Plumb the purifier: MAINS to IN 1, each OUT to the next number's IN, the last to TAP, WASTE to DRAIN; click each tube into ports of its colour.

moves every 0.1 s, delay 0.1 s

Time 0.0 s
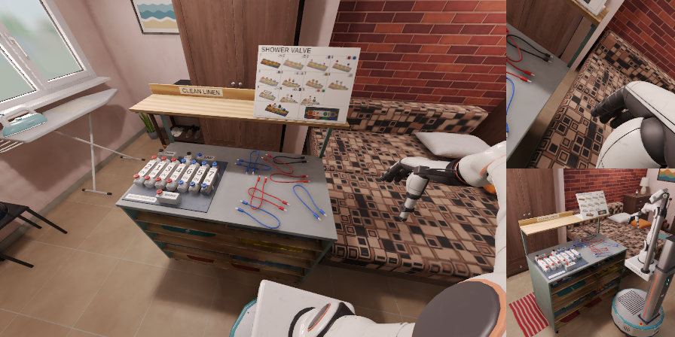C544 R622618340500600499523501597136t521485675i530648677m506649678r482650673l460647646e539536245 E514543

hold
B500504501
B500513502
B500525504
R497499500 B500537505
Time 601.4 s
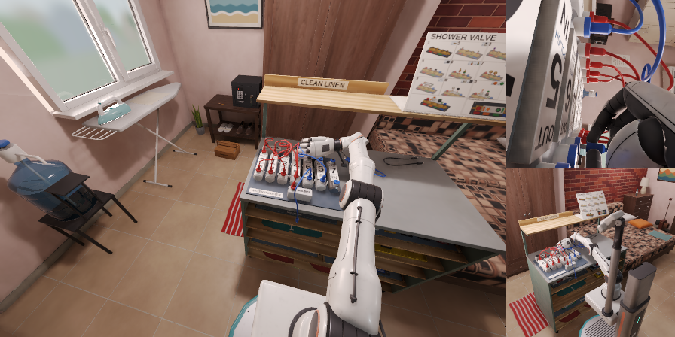C544 R563651440438549562423478440000t519553653i527580657m509563589r485561580l469559572e584609330 E514543

hold
R500504500
hold
R501504499
hold
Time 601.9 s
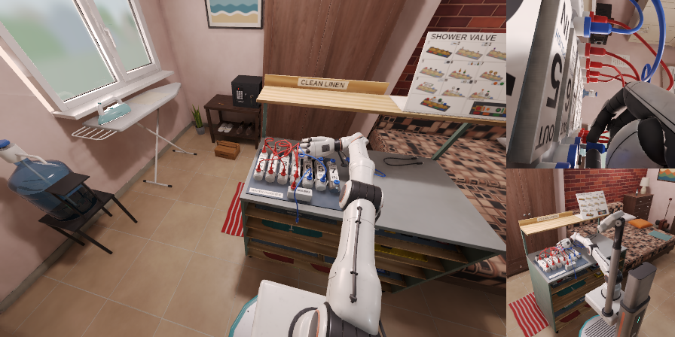C544 R564651440438549562423478440000t519553653i527580657m509563589r485561580l469559572e585610330 E514543

hold
hold
Rt507514494i502484491
R499503499t507515493i502483490
Rt507516493i502482490
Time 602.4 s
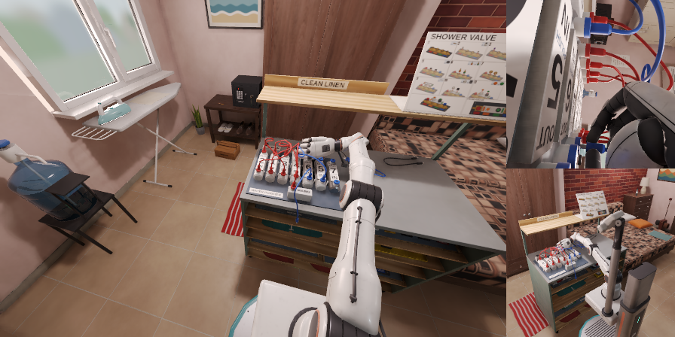C544 R564651440438549562423478440000t519553653i527580657m509563589r485561580l469559572e585609330 E514543

R499503499
hold
R499503499
hold
hold
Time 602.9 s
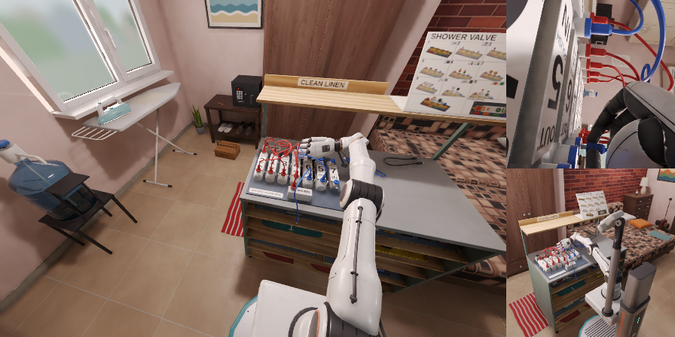C544 R564651440438548562423478440000t519553653i526580657m509563589r485561580l469559572e584608330 E514543

R499504499502500499500
R499504498503500498500
R498504498502500497500t507515494i503483491
R498503499500500496500
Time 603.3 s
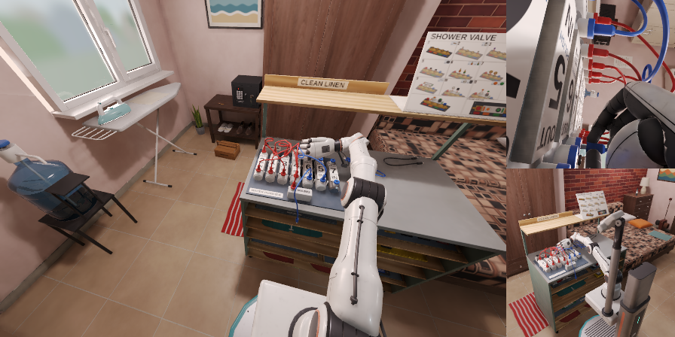C544 R564651440439548563423481440000t519553653i526580657m509563589r485561580l469559572e584606330 E514543

R498503500499500496500
hold
hold
R499504499t508517492i504481489
